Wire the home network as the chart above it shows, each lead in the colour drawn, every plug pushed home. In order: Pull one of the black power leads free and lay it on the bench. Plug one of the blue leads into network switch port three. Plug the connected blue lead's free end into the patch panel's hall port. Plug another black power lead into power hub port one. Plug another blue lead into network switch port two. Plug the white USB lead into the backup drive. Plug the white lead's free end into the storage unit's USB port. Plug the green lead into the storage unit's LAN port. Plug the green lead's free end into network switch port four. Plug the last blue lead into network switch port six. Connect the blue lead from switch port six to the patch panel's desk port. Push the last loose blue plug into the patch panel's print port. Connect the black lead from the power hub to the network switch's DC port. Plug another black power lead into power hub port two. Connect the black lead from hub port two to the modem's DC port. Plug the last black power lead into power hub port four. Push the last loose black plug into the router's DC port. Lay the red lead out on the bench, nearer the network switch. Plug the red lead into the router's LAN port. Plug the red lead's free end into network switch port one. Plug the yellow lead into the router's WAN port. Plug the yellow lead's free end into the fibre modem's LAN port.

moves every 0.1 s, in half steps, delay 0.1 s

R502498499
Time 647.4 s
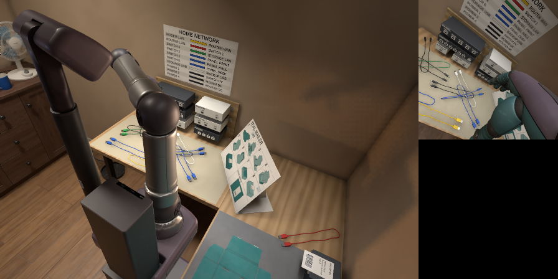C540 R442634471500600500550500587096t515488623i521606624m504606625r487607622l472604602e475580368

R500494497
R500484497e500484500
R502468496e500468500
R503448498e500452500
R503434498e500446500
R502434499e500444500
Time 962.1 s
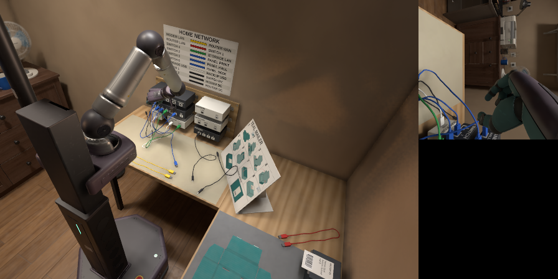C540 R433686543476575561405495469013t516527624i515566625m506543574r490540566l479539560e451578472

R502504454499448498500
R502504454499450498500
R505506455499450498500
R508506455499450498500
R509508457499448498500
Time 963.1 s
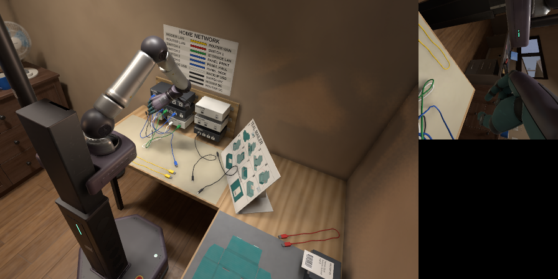C540 R436689525443576530450496414013t516527624i515566625m506543574r490540566l479539560e452585480

R522514465501450497500e502520520
R523516467501450497500e500520522
R524516468501448497500e496520522
R526518470501448497500
R527518472501448497500
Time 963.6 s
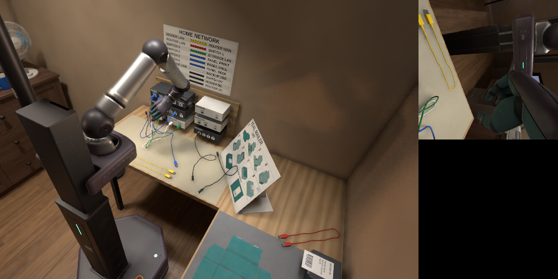C540 R440692517437577509483497402013t516527624i515566625m506543574r490540566l479539560e452589484

R528518473501450497500
R529518472501450497500
R528518473501450497500
R528518473501450497500
R528520473501448497500
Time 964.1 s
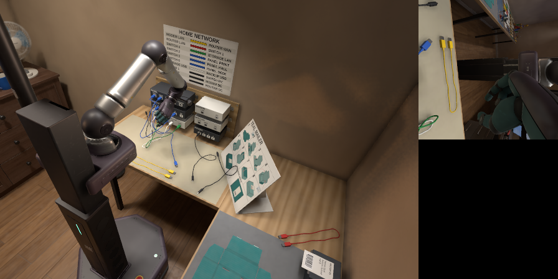C540 R446696511439578487518498402013t516527624i515566625m506543574r490540566l479539560e449591488

R528520473502448499500e491504511
R527520472502448499500e491502508
R527518472502450499500
R525518473502450499500
R525518473501450497500
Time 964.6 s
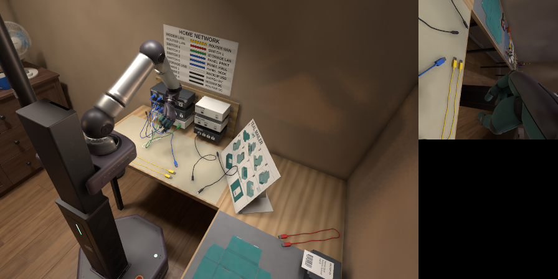C540 R452700505448578467552498415013t516527624i515566625m506543574r490540566l479539560e447591490

R525518473502450499500
R527518472502448499500
R527518472502448499500
R526520470502448499500e487490499
R524520471502450499500e489490498
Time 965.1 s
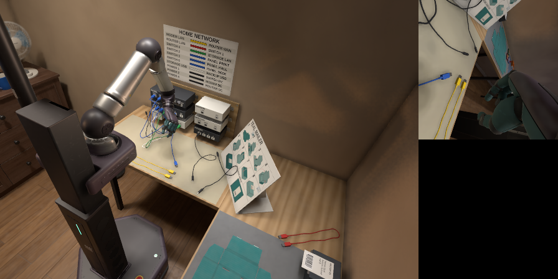C540 R458704499463579451579499438013t516527624i515566625m506543574r490540566l479539560e443589491

R524520471502450499500e491490497
R524520471502450499500
R522522472502450499500
R521526474503448501500
R519528475503448501500
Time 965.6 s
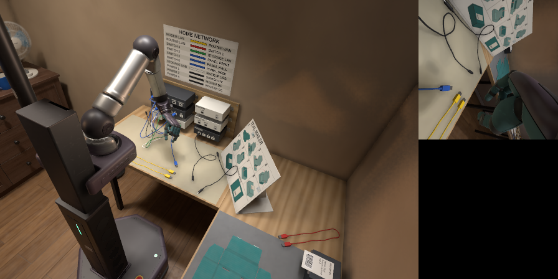C540 R464709493482580442595499469013t516527624i515566625m506543574r490540566l479539560e441587490

R518532477503448501500
R517534479503450501500e489506512
R516538481503450501500e491512516
R514544485503450501500e492522523
R513560491502450499500e489540537
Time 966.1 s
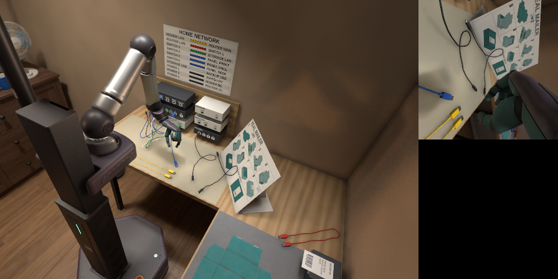C540 R468716489503580441600500505013t516527624i515566625m506543574r490540566l479539560e438588493

R509576496500452500500
R508588502501466502500
R507590503501480502500
R507566503
hold
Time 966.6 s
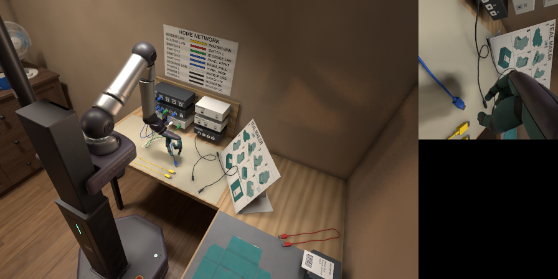C540 R471732489518581444595501530013t516527624i515566625m506543574r490540566l479539560e437602502

hold
hold
hold
R499524498500498500500
R498548497500496500500
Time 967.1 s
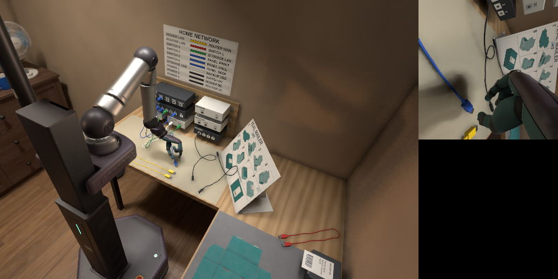C540 R471735490518581444595500531013t516527624i515566625m506543574r490540566l479539560e438603503

R498562497
R499556496500496500500e506558520
R501536497
hold
hold
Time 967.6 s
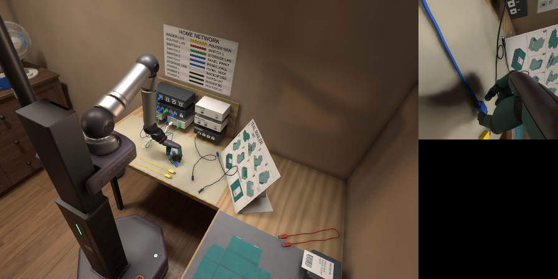C540 R471745489519581444594500533013t516527624i515566625m506543574r490540566l479539560e438613507

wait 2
Rt500504500i500496500
hold
Rt499504500i500496500
Rt499504500i500496500
Ri500496500
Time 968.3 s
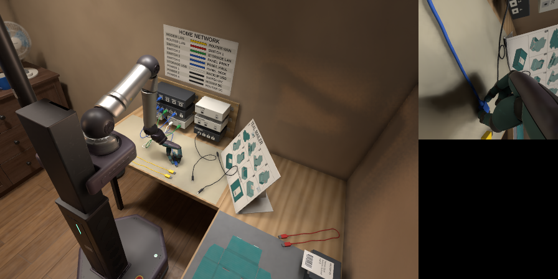C540 R471745489519581444594500533006t515531624i516562625m506543574r490540566l479539560e438613507

Rt500504500i500496500
Rt500502499i500497499
Rt501507498i501493498m500500498r500500498l500501498
Rt501511496i502490496m500500497r500500497l501500497
Rm500500497r500500497l501500497
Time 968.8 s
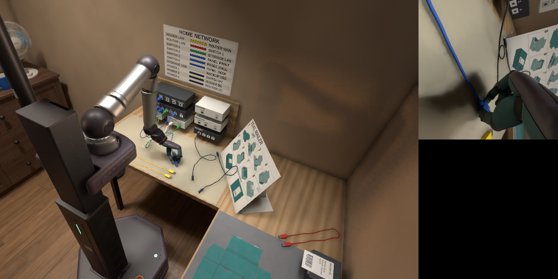C540 R471745489519581444594500533003t515533624i516560625m506543572r490540564l479539558e438613507

Rt501511497i502489497m500500497r500500497l501500497
Rm500500497r500500497
Rm500500497r500500497l500500498
Rm500500497r500500497l500500498
hold
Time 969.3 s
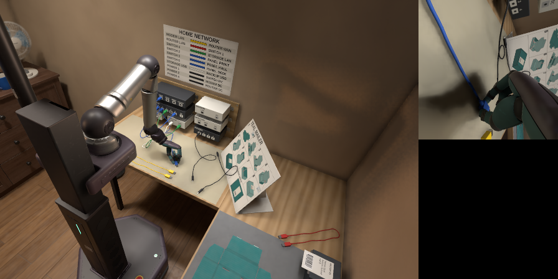C540 R471745489519581444594500533003t515534624i516560626m506544567r491540559l479539554e438613507

Rm500500497r500501497l500501498
R499496498t502514496i502487495m500500497
R501474502502498499500t502522492i503479491m500501498l500501499
R501448509502494499500t503525490i504475489m500501498r499502499l500501499
R504430519502480499500t503527489i505475489
R504428527500466500500l500501499
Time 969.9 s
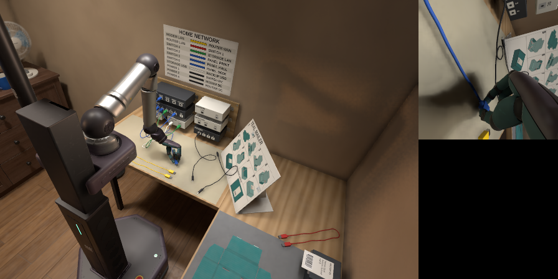C540 R471741490521581445594500535003t515534624i516559625m506545564r490542557l478541552e437607505

R504440531500456500500r500501499
R505454535500452500500
R506464537500450500500e488466486
R506468540500450500500e494470485
R507470539500450500500
